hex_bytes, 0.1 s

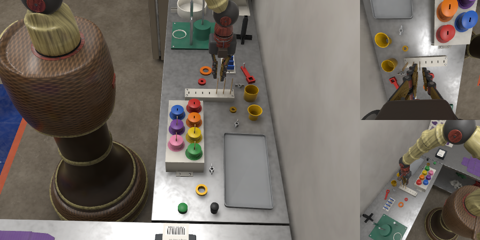R 144 947 982, 0 100 5, -100 0 3, 13. Camera 1093, 0 78 62, 100 0 0

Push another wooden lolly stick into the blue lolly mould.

80D7F4807800800800E6C
